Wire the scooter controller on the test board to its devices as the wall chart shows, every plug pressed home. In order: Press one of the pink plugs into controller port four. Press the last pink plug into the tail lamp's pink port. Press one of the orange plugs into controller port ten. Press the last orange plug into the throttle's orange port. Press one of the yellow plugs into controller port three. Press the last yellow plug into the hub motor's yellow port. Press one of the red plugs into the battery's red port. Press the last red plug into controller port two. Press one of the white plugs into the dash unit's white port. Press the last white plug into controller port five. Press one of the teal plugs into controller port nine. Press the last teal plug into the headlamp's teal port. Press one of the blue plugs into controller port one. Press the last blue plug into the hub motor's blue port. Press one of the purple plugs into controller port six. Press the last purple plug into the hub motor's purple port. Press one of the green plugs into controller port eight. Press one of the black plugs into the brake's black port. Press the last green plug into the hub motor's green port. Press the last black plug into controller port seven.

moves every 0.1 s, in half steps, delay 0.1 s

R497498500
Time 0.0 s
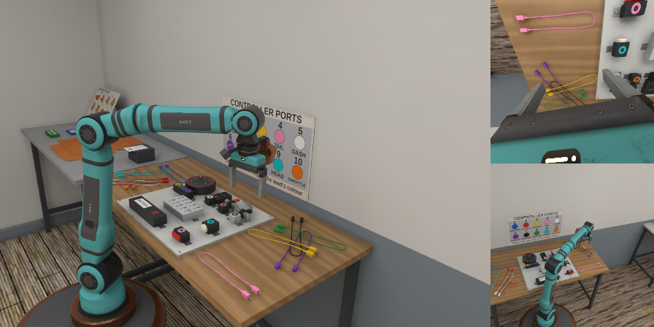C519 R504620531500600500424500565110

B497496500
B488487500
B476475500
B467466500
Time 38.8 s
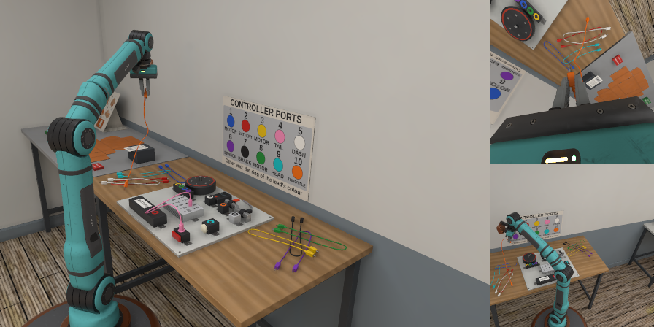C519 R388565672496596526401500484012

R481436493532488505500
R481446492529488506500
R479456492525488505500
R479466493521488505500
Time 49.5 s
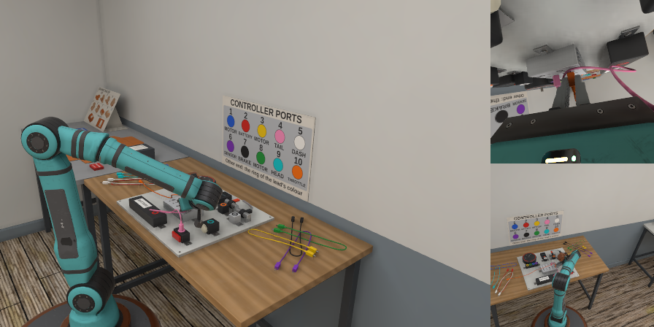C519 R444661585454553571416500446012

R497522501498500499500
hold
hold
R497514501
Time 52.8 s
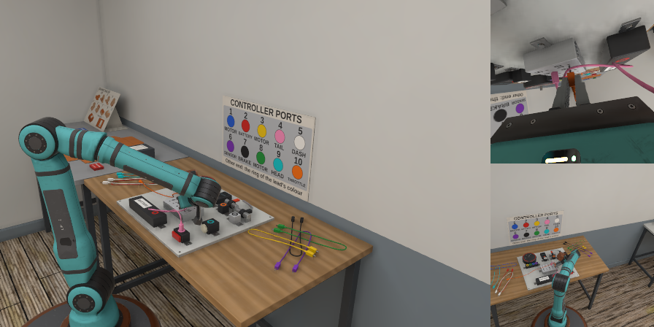C519 R444659585454553571416500446012

hold
hold
R498502499
R498504499502500501500
R498506499
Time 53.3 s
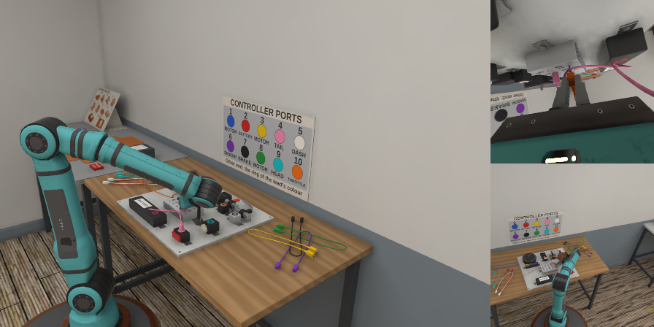C519 R444659585454553571416500446012

R498508499503500502500
hold
hold
hold
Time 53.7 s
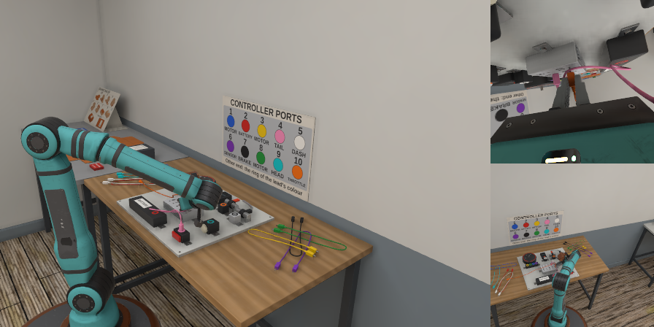C519 R444660585454552572416500446012

hold
R498506499
R498510499
R498516499
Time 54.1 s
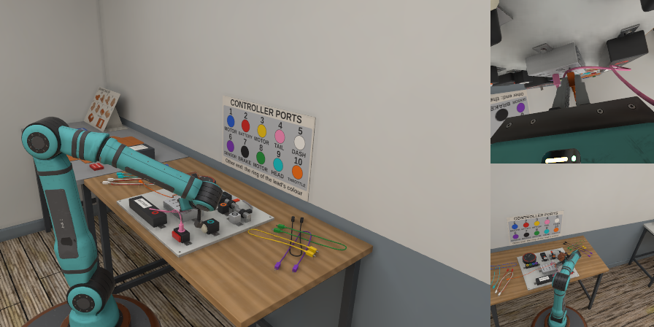C519 R444660585453551572416500446012

R497518501
R497520501
R497522501
hold
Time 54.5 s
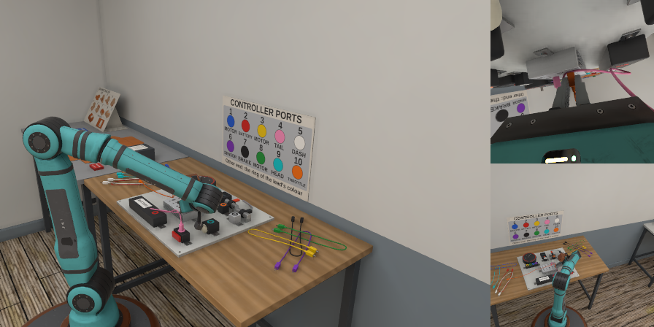C519 R444662585453551573416500446012

hold
R497512501
R497508501
R497504501
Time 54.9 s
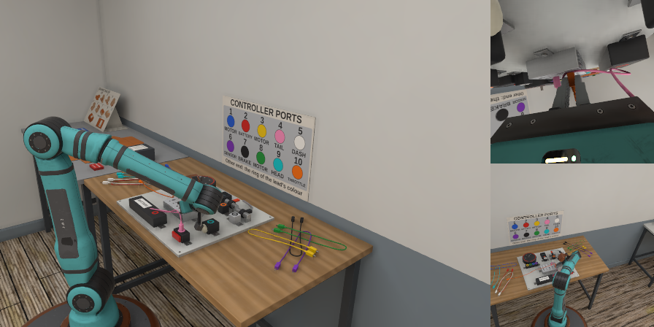C519 R444662585453550573416500446012

R497500501
hold
hold
hold
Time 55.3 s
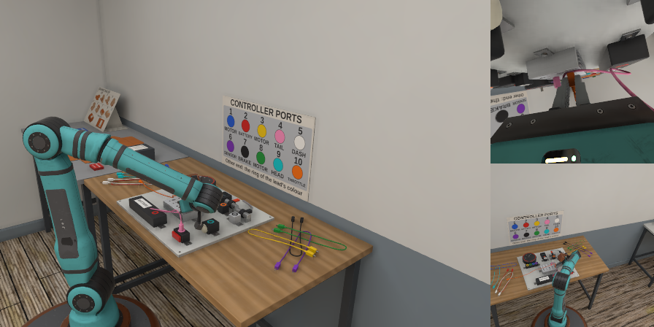C519 R444662585453551572416500446012

R497494501
R497490501
R497480501
R497472498
R497468498
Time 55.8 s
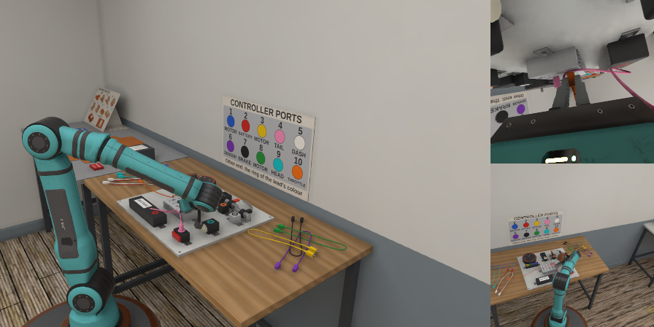C519 R444660585453552572416500446012

R497474498
R498484499
hold
hold
